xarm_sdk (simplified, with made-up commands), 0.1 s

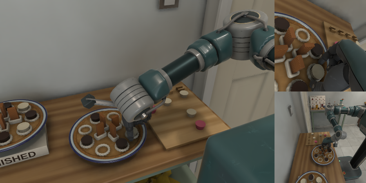R 471 40 49, 3 -2 -100, 87 -49 4, 24, tips 15 20 124, 15 74 125, 6 43 74, -10 41 66, -21 39 59. Base. Camera 0 232 528, 76 -33 -56, -40 -92 0
arm.set_servo_cartesian([471.0, 40.0, 49.4, 177.8, 0.2, 60.7])
arm.set_gripper_position(210)
arm.move_thumb(15.0, 19.8, 124.2)
arm.move_index(14.8, 73.8, 125.4)
arm.move_middle(6.0, 43.3, 73.8)
arm.move_ring(-10.1, 40.6, 66.0)
arm.move_little(-21.4, 39.3, 59.4)
base.move(0.0, 0.0, 0.0)

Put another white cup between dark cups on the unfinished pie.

arm.set_servo_cartesian([471.0, 39.9, 51.4, 177.8, 0.2, 60.7])
arm.set_gripper_position(225)
arm.move_thumb(15.0, 16.9, 124.2)
arm.move_index(14.7, 76.1, 125.3)
arm.move_middle(6.0, 43.4, 74.4)
arm.move_ring(-10.2, 40.5, 66.2)
arm.move_little(-20.8, 39.4, 59.1)
